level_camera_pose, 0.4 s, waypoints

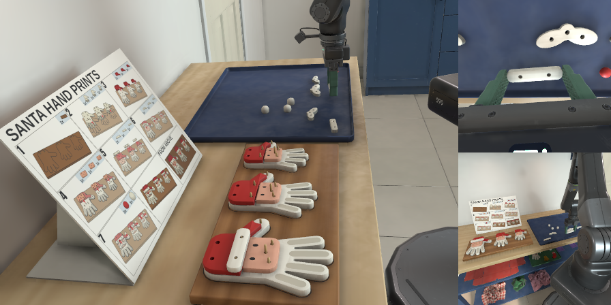R 245 461 1243, 0 100 0, 12 0 99, 77. Base. Camera 497, -5 46 89, 99 10 0
R561615561500600500512500599077 B500500500

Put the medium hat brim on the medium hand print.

R546611529500600500514500599074
